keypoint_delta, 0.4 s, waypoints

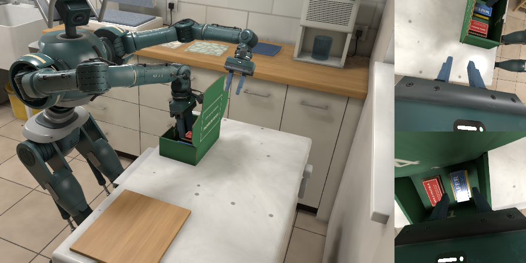R -3 660 1148, 15 99 -8, -41 -1 -91, 52. L 168 588 1353, -25 84 -48, -91 -3 42, 34. Base. Camera 748, 3 50 87, 100 -5 0

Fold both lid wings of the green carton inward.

R500464500498499496502499504 L500464500500499500500499500 B500500500
